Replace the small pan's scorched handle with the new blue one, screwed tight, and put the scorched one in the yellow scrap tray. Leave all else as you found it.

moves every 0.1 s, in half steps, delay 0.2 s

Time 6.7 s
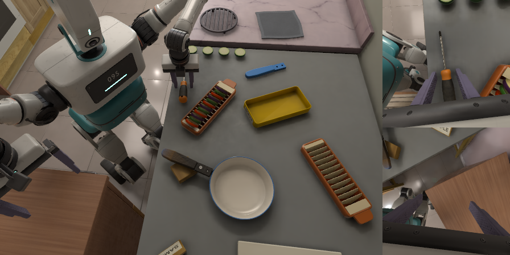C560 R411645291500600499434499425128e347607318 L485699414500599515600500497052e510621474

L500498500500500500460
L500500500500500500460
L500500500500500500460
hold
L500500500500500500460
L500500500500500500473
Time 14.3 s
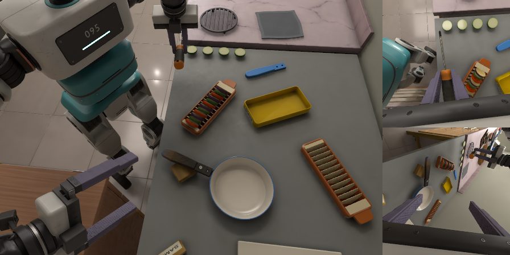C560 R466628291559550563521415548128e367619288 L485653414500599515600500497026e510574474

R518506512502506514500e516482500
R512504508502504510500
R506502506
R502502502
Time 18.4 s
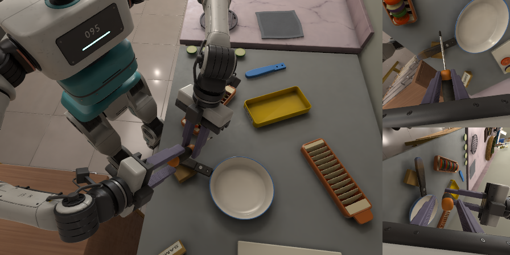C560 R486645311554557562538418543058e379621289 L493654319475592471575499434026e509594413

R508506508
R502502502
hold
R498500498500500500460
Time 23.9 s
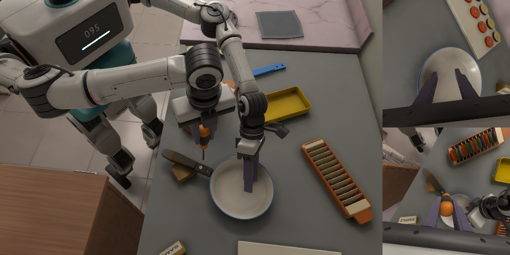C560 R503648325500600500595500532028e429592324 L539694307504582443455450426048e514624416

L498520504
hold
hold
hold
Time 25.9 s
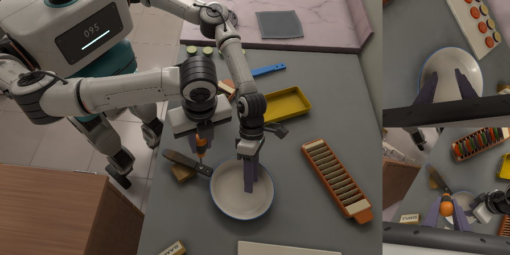C560 R501650320500600500595500532028e427593321 L539694306505581442455450426047e514625415

R502506498
hold
R502506498498500500500
hold
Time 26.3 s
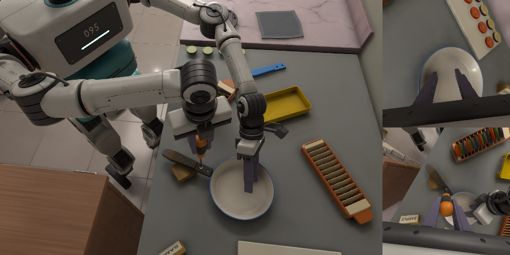C560 R501651320500600500595500532028e427594320 L539694306505581442455450426047e514625415

hold
R502506496500458500500
R502506496500414500500
R502506498500400500500
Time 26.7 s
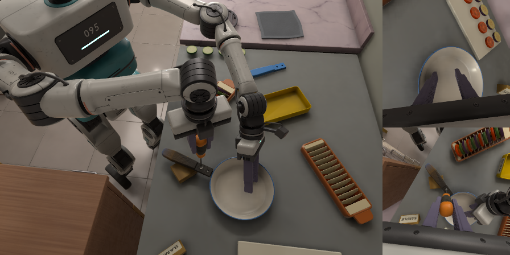C560 R500651320500600500595500532028e426594320 L539694306505581442455450426047e514625415

R502506498500398498500
R502506498500398498500
R502504498500398500500
R504504498500398500500
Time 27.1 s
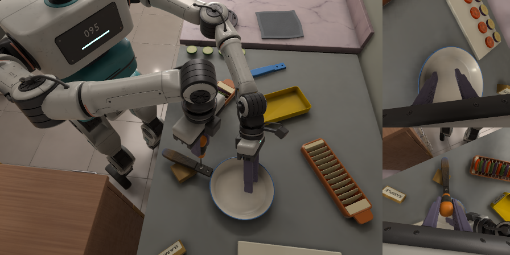C560 R500651320500600500552500585028e426595320 L539694306505581442455450426047e514625415

R502504498500398500500
R502504498500398498500
R502504498500398500500
R504504498500400500500
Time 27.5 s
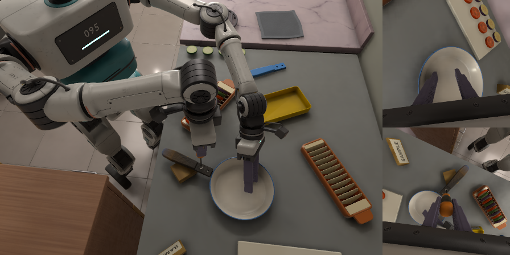C560 R500651320500600500478500597028e427596320 L539694306505581442455450426047e514625415

R502504498500400500500
R502504498502398500500
R502504498502398500500
R502504500500398500500
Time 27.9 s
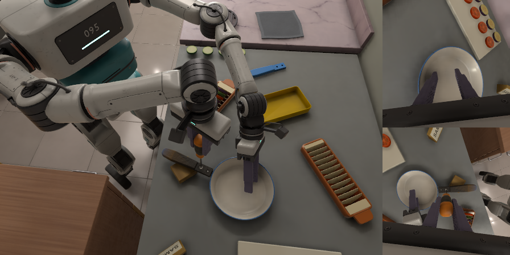C560 R500651320500600500416500555028e427597319 L539694306505581442455450426047e514625415

R502504500500398500500
R502504498502398500500
R502504498502398500500
R500504500500400500500
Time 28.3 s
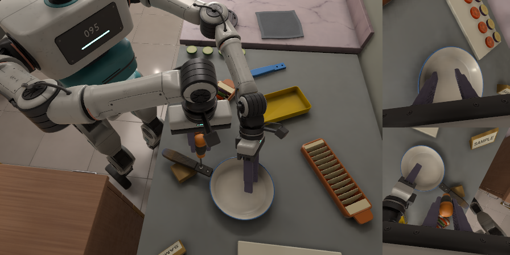C560 R501651320500600500402500480028e427598319 L539694306505581442455450426047e514625415

R500504500500400500500
R502504498500398502500
R502504498500406502500
R500504498500442502500
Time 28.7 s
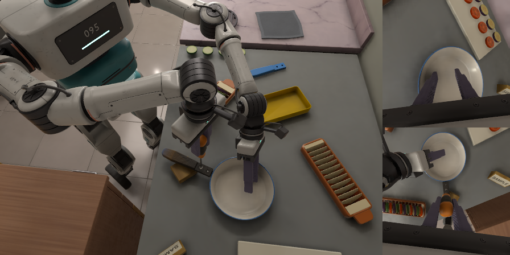C560 R501651320500600500443500418028e427599319 L539694306505581442455450426047e514625415

R500504498500480500500
hold
R502504498500500502500
hold
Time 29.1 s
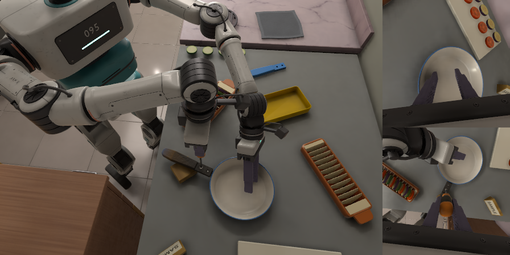C560 R501651320500600500485500401028e427599319 L539694306505581442455450426047e514625415

hold
R502496496500514500500
R502490496500532500500
R502490498500564502500
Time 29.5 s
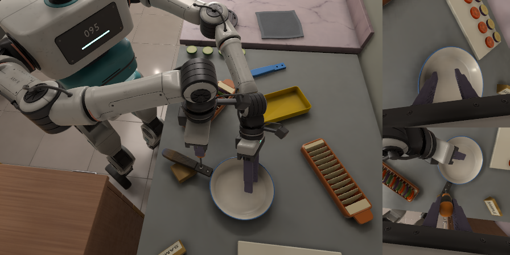C560 R501651320500600500485500401028e427599319 L539694306505581442455450426047e514625415

R502496500500594502500
R502500498500608500500
R502500498500610500500
R502500500500610500500
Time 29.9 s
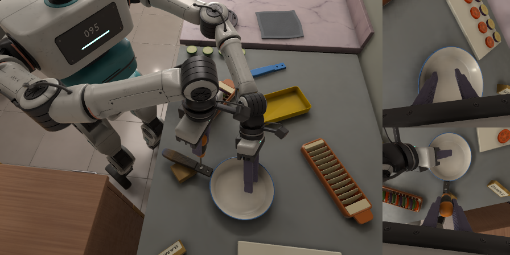C560 R501649320500600500442499418028e428598320 L539694306505581442455450426047e514625415

R504502500500610500500e498490504
R502502498500608500500
R502500498502610500500
R502500498502610502500
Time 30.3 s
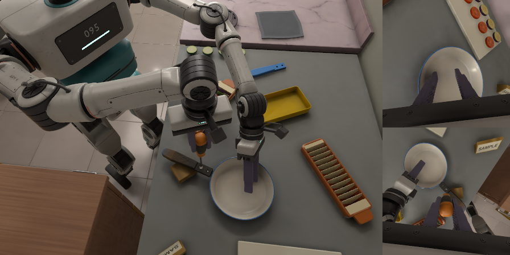C560 R501649320500600499401500488028e427597320 L539694306505581442455450426047e514625416

R502502498500610502500
R502502500498610502500
R502502498500610500500
R502500498500610500500
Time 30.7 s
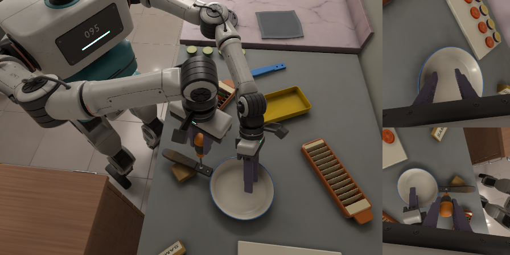C560 R501649320500600500424500565028e427596321 L539694306505581442455450426047e514625416

R502500498500610500500
R502502500500610500500
R502502500500610502500
R502500498500610502500
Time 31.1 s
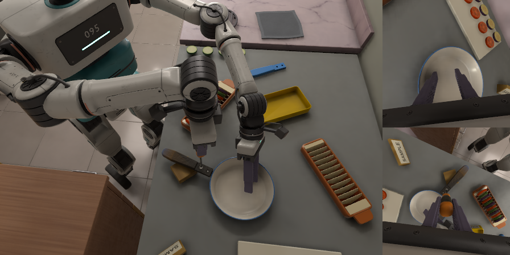C560 R501649320500600500498500600028e427595321 L539694306505581442455450426047e514625416

R502500498500610502500
R502502498500608500500
R502502500500608500500
R502502498500610502500
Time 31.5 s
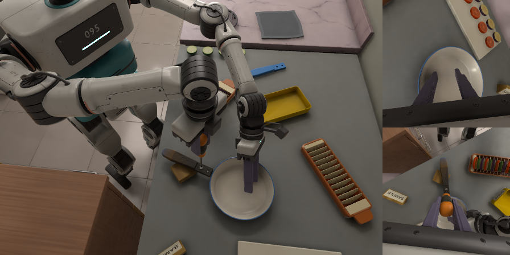C560 R501649320500600500573500569028e427594321 L539694306505581442455450426047e514625416

R502504498500606502500
R502510500500578502500
R502516498500546500500
R502512498500520500500
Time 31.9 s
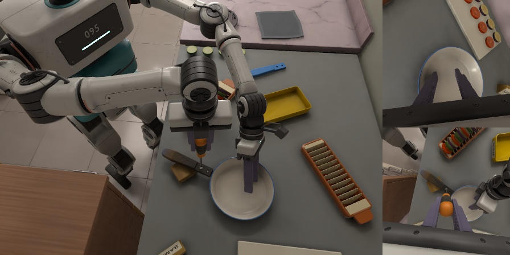C560 R501649320500600500600500494028e427593321 L539694306505581442455450426047e514625416

R502504498500506500500
hold
R502504498
R502504498500492500500
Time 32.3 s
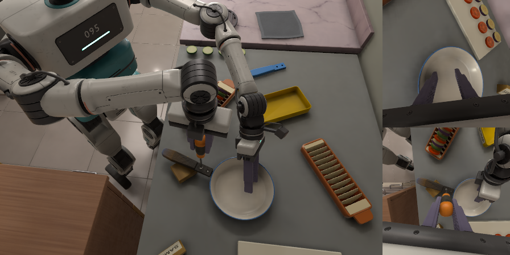C560 R501651320500600500596500473028e427594321 L539694306505581442455450426047e514625416

R502506498500452500500
R502506498500412500500
R502506498500394500500
R502506498500388500500
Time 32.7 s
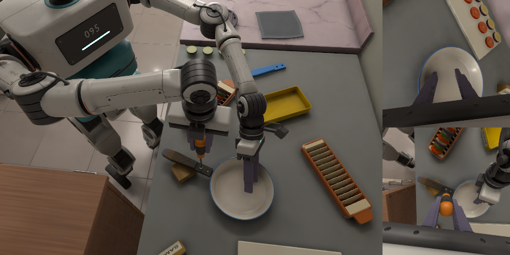C560 R501651320500600500599500487028e427594321 L539694306505581442455450426047e514625416

R502506498500388500500
R502506496500388500500
R502506496500388500500
R502506498500388498500
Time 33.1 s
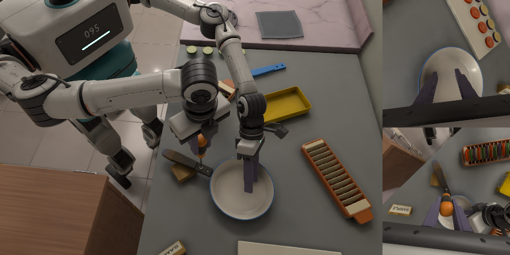C560 R501651320500600500577500563028e427595321 L539694306505581442455450426047e514626416

R502506498500388498500
R502506496500388500500
R502506496500388500500
R502506498500388500500e496500498
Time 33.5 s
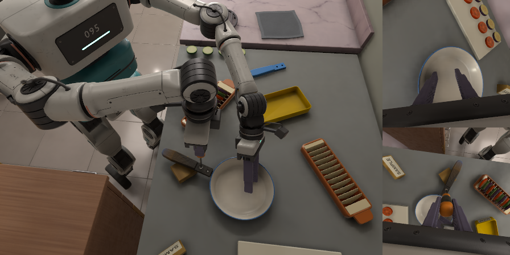C560 R500651320500600500504500600028e427596320 L539694306505581442455450426047e514626416

R502506498500388500500
R502506498500388500500
R502506498500388500500
R502506496500388500500
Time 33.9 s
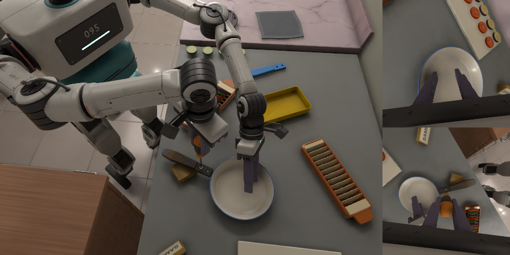C560 R500651320500600500429500570028e427597320 L539694306505581442455450426047e514625416

R502506496500388500500
R502506498500388500500
R502506498500388500500
R502506498500388500500
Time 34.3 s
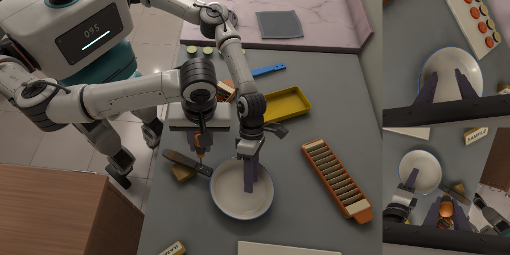C560 R501650320500600500400500494028e427598319 L539694306505581442455450426047e514625416

R502506496500390500500
R502504496500398500500
R502496498500448500500
R502490498500508500500
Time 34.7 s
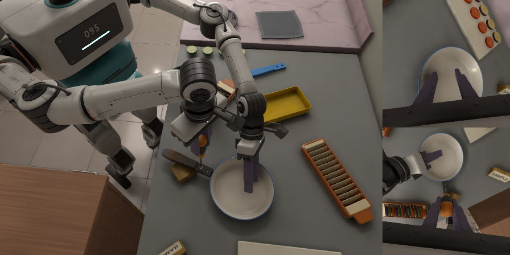C560 R501650320500600499438500422028e427598319 L539694306505581442455450426047e514625416

R502488498500560502500
R502496498500594502500
R502502498500606500500
R502502498500608500500
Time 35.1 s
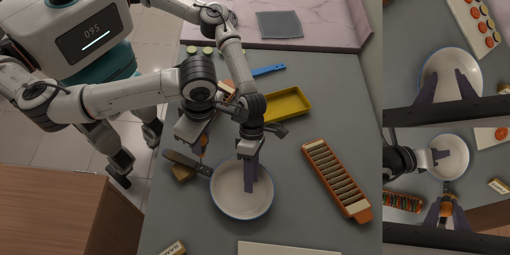C560 R501649320500600500439500421028e427598320 L539694306505581442455450426047e514625416

R502500498500610500500
R504500500500610500500
R502500500500610500500
R502502500502610500500
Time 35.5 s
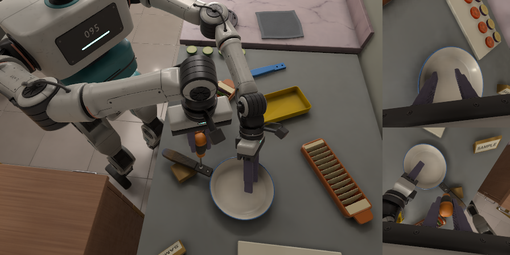C560 R501649319500600499400500490028e427597320 L539694306505581442455450426047e514625416

R502502498502610500500
R502502498500610502500e500490506
R502500498500610502500
R502500498500610502500
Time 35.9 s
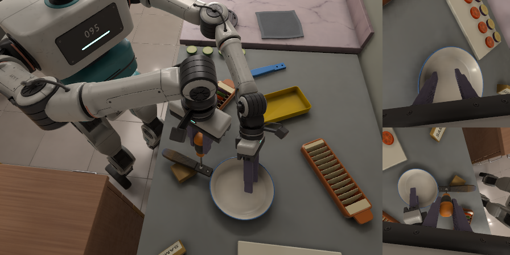C560 R501649320500600500426500567028e427597320 L539694306505581442455450426047e514625416

R502502498500610500500
R502502500500610500500
R502500498500610502500
R502500498500610502500
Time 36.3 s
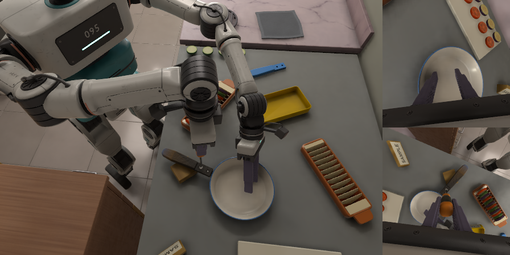C560 R501649320500600500500500600028e427595321 L539694306505581442455450426047e514625416

R502502500500610502500
R502502498500610500500
R502502498500610500500
R502502498500610502500
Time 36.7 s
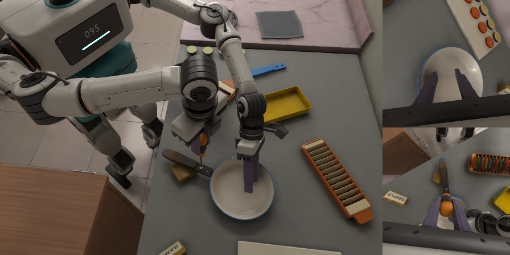C560 R501649320500600500575500567028e427594321 L539694306505581442455450426047e514625416

R502502500500610502500
R502504500500604502500
R502510498500576502500
R502514498500544500500
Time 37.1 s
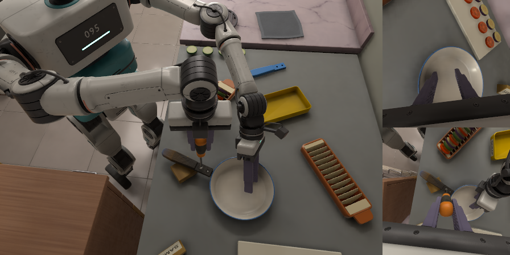C560 R501649320500600500599500489028e427593321 L539694306505581442455450426047e514625416

R502512498500520500500
R502506498500508500500
R502504498
hold
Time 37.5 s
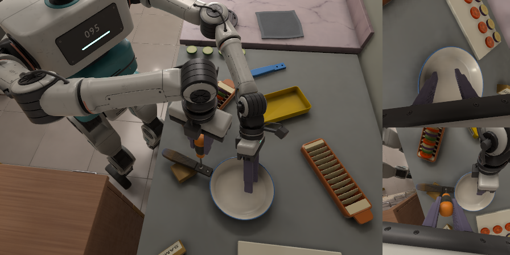C560 R501651320500600500588500452028e426593321 L539694306505581442455450426047e514625416

R502504498500490500500
R502504498500452500500
R502504498500412500500
R502504498500394500500
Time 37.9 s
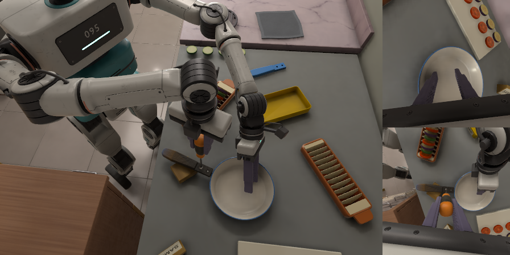C560 R501651320500600500588500453028e426593321 L539694306505581442455450426047e514625416

R502504498500388500500
R502504498500388500500
R502504498500390500500
R502504496500390498500
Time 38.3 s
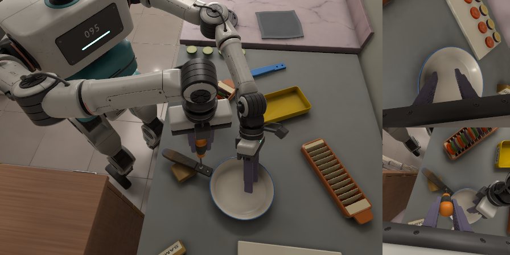C560 R501650320500600500597500524028e427595321 L539694306505581442455450426047e514625416

R502504496500388498500
R502504496500388500500
R502504498500390500500
R502504498500390500500
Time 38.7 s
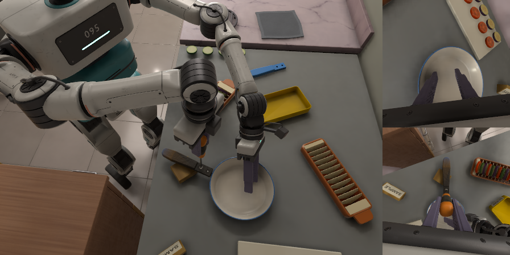C560 R500650320500600500547500588028e427596320 L539694306505581442455450426047e514625416

R502504498500390498500
R502504498500390498500
R504504498500390500500
R504504498500390500500
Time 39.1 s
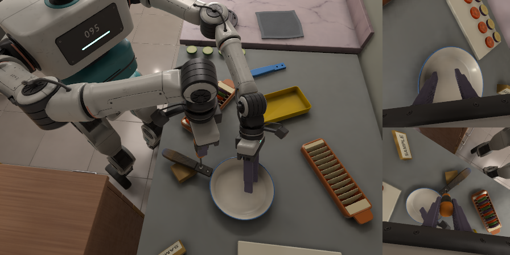C560 R500650320500600500465500594028e427597320 L539694306505581442455450426047e514625416

R502504498500390500500
R502504498500390498500
R502504498500390500500e498498498
R504504498500390500500
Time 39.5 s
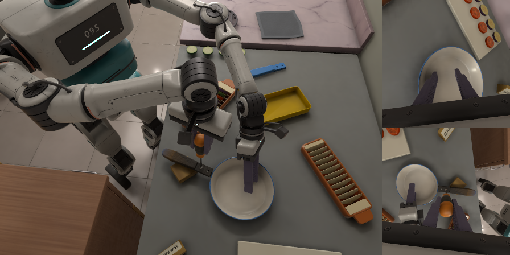C560 R501650320500600499407500537028e427598320 L539694306505581442455450426047e514625416

R502504498500390500500
R502504498500390500500
R502504498500400500500
R502496498
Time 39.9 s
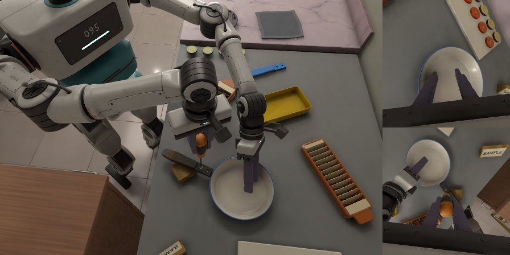C560 R501650320500600499410500456028e427598319 L539694306505581442455450426047e514625416

R502488498500508500500
R502488498500562500500
R502496498500594500500
R502500498500606502500
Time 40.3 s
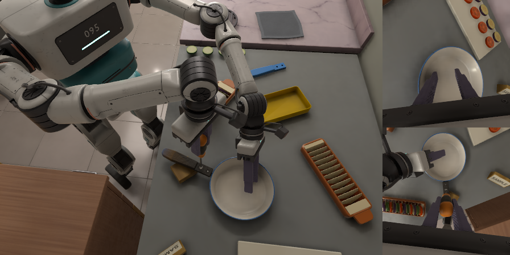C560 R501649320500600499433500426028e427598320 L539694306505581442455450426047e514625416

R502500498500610502500
R504502500500610500500
R502502500500610500500
R502500498500610500500
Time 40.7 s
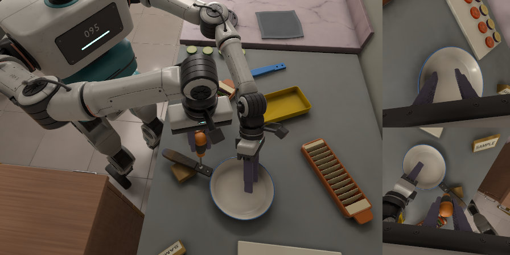C560 R501648320499600499400499493028e428597321 L539694306505581442455450426047e514625416

R502500498500610500500
R502502498500610500500
R502502498500610500500
R502502500500610500500
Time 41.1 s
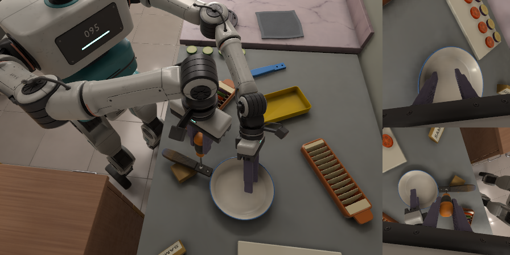C560 R501648320500600499428500569028e427596321 L539694306505581442455450426047e514625416

R502502500500610502500
R502502498500610502500e500492506
R502500498500610500500
R502500498500610500500
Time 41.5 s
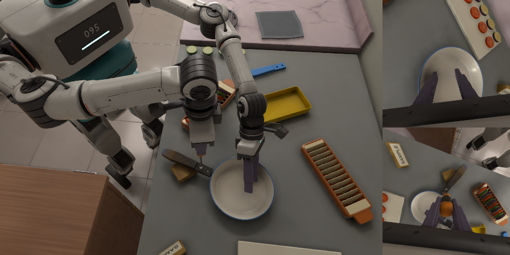C560 R501648320500600500503500600028e427595321 L539694306505581442455450426047e514625416

R502500498500610500500
R502502498500610502500
R502502498500608502500
R502502500500608502500
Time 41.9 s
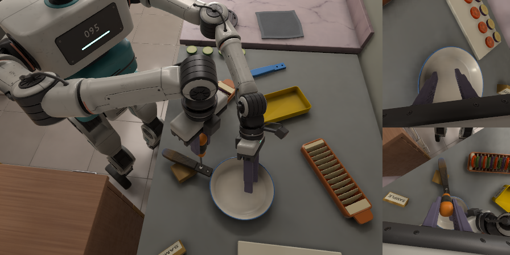C560 R501648320500600500576500564028e427594321 L539694306505581442455450426047e514625416

R502502498500610500500
R502502498500610500500
R502502498500606502500
R502510500500578502500
